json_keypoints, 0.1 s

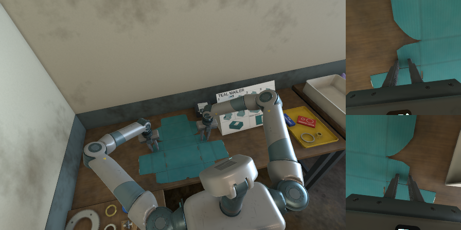R 645 -90 15, 1 10 -99, -1 -99 -10, 29. L 646 262 14, 0 -9 -100, 0 -100 9, 29. Base. Camera -151 153 1101, 71 -5 -71, -17 -98 -11
{"right": {"points": [644.3, -102.2, 134.0, 645.5, -65.9, 17.1, 645.0, -114.5, 12.2]}, "left": {"points": [645.7, 273.2, 133.9, 645.9, 237.8, 16.6, 646.0, 286.9, 12.1]}, "base": [0.0, 0.0, 0.000]}

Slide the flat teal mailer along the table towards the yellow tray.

{"right": {"points": [644.6, -108.8, 133.0, 645.7, -72.3, 16.2, 645.2, -120.2, 11.2]}, "left": {"points": [646.5, 272.1, 133.5, 646.8, 235.8, 16.6, 646.9, 283.6, 11.6]}, "base": [-0.1, -0.1, 0.000]}
